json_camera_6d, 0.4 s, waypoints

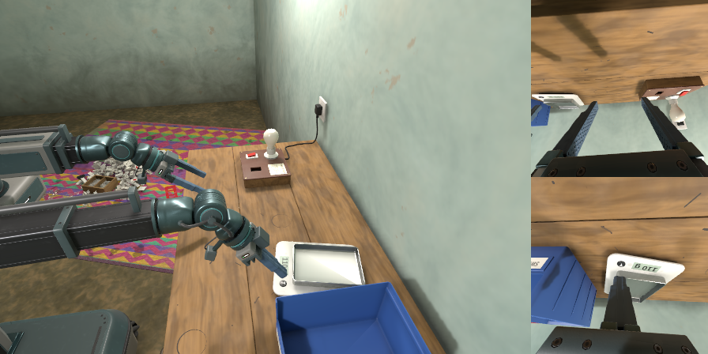R 37 219 707, 61 65 45, -1 -56 83, 0. L -193 16 926, 79 42 44, -17 -55 82, 80. Camera 648, -2 -82 -57
{"right": {"position": [0.037, 0.219, 0.707], "rotation": [-0.794, 0.508, 0.335, -0.011, -0.563, 0.827], "gripper": 0.000}, "left": {"position": [-0.193, 0.016, 0.926], "rotation": [-0.585, 0.723, 0.366, -0.168, -0.550, 0.818], "gripper": 0.080}}

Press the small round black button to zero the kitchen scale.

{"right": {"position": [0.038, 0.225, 0.711], "rotation": [-0.828, 0.469, 0.308, -0.011, -0.563, 0.826], "gripper": 0.000}, "left": {"position": [-0.194, 0.016, 0.925], "rotation": [-0.586, 0.723, 0.366, -0.169, -0.550, 0.818], "gripper": 0.080}}
